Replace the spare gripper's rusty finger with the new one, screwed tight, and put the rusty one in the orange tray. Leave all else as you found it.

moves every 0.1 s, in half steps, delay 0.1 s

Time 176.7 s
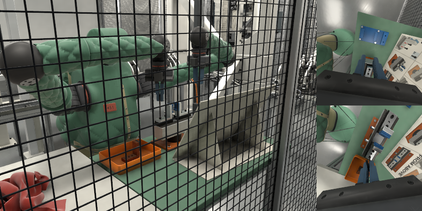C515 R498568518500600500600500493004e403517436 L545561567500600500565500424022e603542672

R490498497500386500500e522562479
R490496497500386500500e522560482
R491498495500386500500e522558484
R492498494500388500500e522562484
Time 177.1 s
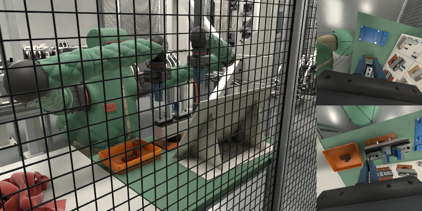C515 R496568518500600500570500571004e407529432 L545561566500600500565500424022e603542672

R495498494500394500500e523558487
R496498495500410500500
R497498498498434499500
R496498499498454499500e511526496
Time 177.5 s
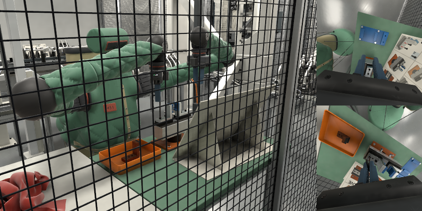C515 R496569516500600501506500600004e410540429 L546561566500600500565500424022e603542672

R496500499500468500500e496500499
R496504499500484500500
R497508500
R497506500500500500500
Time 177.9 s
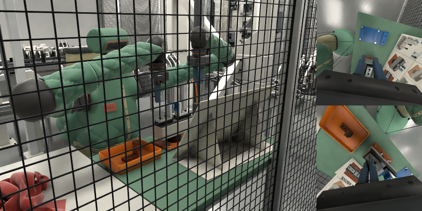C515 R496569516501600500486500599004e410541428 L545561567500600500565500424022e603542672

R497502500
hold
hold
R498498503500548500500e495482504
R497496508500594500500
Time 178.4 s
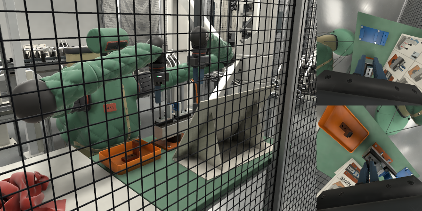C515 R496570516500600500486500599004e411541428 L545561567500600500565500424022e603542672

R497496508500612500500e483450512
R499496507500612500500e485450513
R499496507500614500500e488450516
R502496507500612500500e489450517
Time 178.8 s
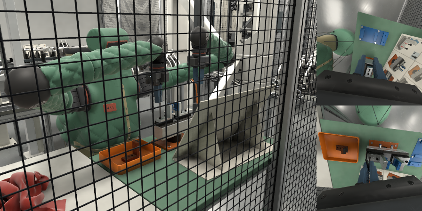C515 R496570518500600500559500581004e407530431 L545561567500600500565500424022e603542672

R505496504502614501500
R506496502502618501500e488446521
R506496499500618500500
R504496498498620499500e486446525
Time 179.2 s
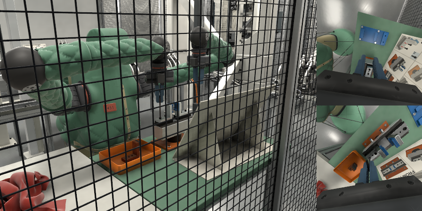C515 R498570518499600501600501508004e404518435 L545561566500600500565500424022e603542672

R502496497498616499500
R504496495497616500500e488446529
R503496492499620502500
R501496493497616500500e486444532
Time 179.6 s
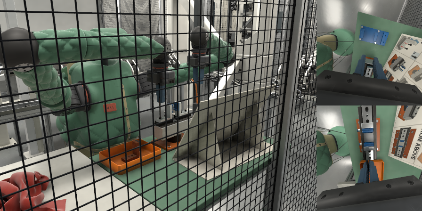C515 R500570518500600501568501427004e400506441 L545561566500600500565500424022e603542672

R499496492497618500500e483438538
R493496492498618499500
R495496491499618502500e484442543
R493496492499618502500e488438549
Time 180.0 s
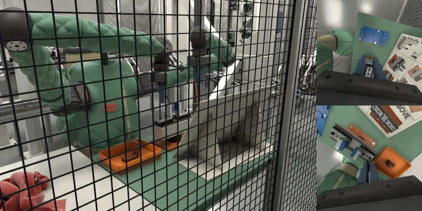C515 R500570516501600501487501401004e395493449 L546561567500600500565500424022e603542672

R492496494499618502500e490438553
R491496495499618502500e489438557
R490496497499618502500e491438561
R488496499499618502500e492434569
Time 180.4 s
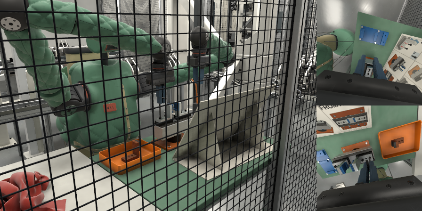C515 R499570515500600501415501448004e390479461 L545561567500600500565500424022e603542672

R488496499499616502500
R489496501499616502500
R490492503497570500500e503470538
R496488502497506500500e507518475
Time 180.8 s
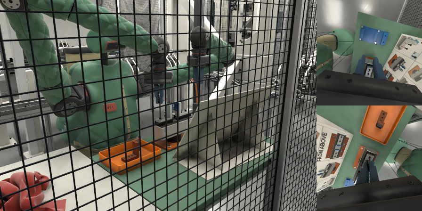C515 R497570515500600501406500534004e387465478 L545561567500600500565500424022e603542672

R501490496502448501500e513556427
R502496494503406500500
R504498498501388498500
R506498505500384500500e532570429
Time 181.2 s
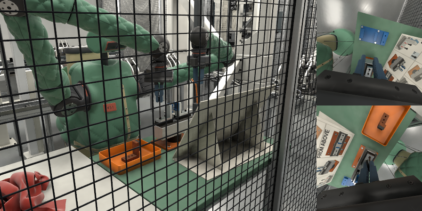C515 R498569514500600500400500506004e387473467 L545561566500600500565500424022e603542671

R507498508500384500500e534566440
R504498508500382500500e532568442
R502498507500384500500e530568445
R501498506501382498500
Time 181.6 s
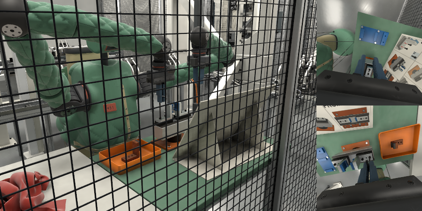C515 R499569515500600500432500427004e392487454 L546561567500600500565499424022e603542672

R498498506501382498500e530566455
R498498509500384500500
R497498510500384500500e533560464
R494498511500384500500e528562466
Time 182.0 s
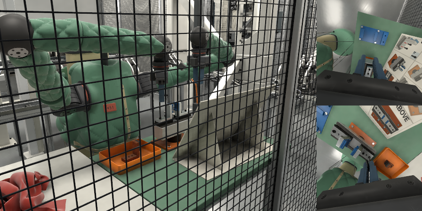C515 R500569516500600500514500401004e397500444 L545561566500600500565500424022e603542672

R492498507500384500500e526562467
R491498505500382500500e527564468
R489498504500390500500e524558473
R489498504500398500500e513538483
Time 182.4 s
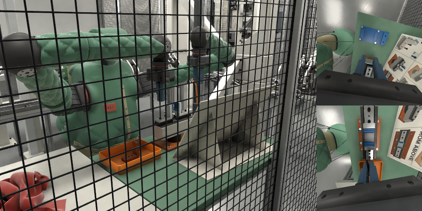C515 R499569518500600500586500448004e402513438 L546561567500600500565500424022e603542672

R490498503500398500500e511536486
R490498500500392500500e517552481
R490498497500386500500e520562477
R489498494500386500500e522564479
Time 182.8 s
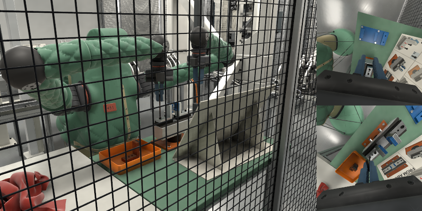C515 R497569519500600500597500525004e405521434 L545561567500600500565499424022e603542672

R491500495500388500500e522562482
R492498494500386500500e522560484
R495498496499394502500e525556487
R496498495499410502500
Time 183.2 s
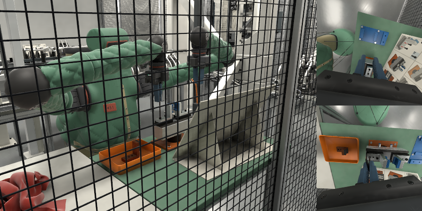C515 R496569517500600500545500589004e408533430 L545561566500600500565500424022e603542672

R496498495500432500500e513538493
R497498498500452500500
R497498498500470500500
R497504500500486500500
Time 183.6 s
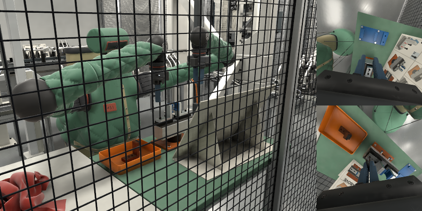C515 R496569516500600500492500600004e411541428 L546561566500600500565500424022e603542672

R497510500
hold
R497500500500500500500
hold
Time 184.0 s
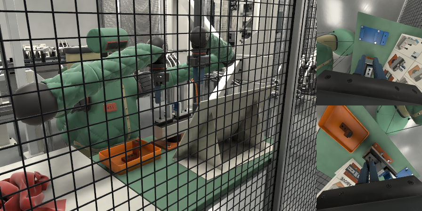C515 R496570516500600500486500599004e411543428 L545561567500600500565500424022e603542672

hold
R498498503500546500500
R498496506500592500500e484458508
R497496508498608499500
R498496509498610499500e484454511
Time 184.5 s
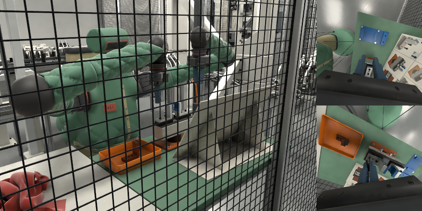C515 R496570517500600500529500596004e410538429 L545561566500600500565500424022e603542672

R501496506500612500500e486450515
R502496507500610500500
R502496504500612500500e488452516
R503496502500610500500
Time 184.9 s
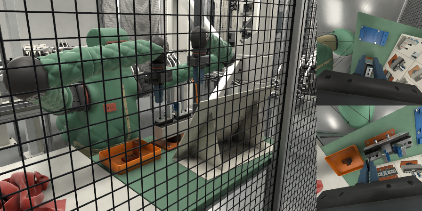C515 R497570518500600499591501542004e406526432 L545561566500600500565500424022e603542672

R504498501500610500500e488452519
R504498498500608500500
R505498496500610500500e488454521
R502500497498610499500
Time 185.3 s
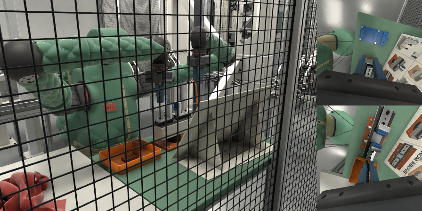C515 R499570518500600501592501461004e403515437 L545561567500600500565500424022e603542672

R502500494497610500500e488450526
R501500493499610502500
R501500493499610502500e488450529
R498500493497602500500
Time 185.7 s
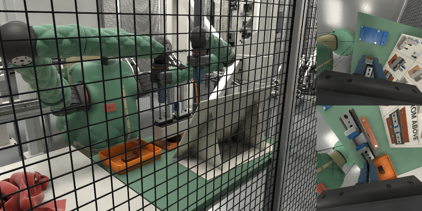C515 R500570517500600501533501406004e399504443 L545561567500600500565500424022e603542672

R496500495500566500500
R494498498500526500500
R496498499
hold
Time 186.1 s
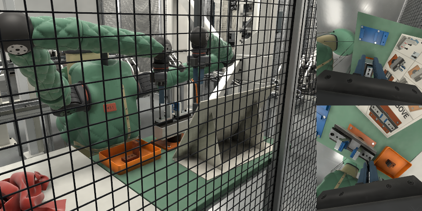C515 R500570516501600500496500400004e396497447 L546561567500600500565500424022e603542672

R496498499500506500500
R495500496502530501500e503486510
R497500498500554503500
R495500496499566502500
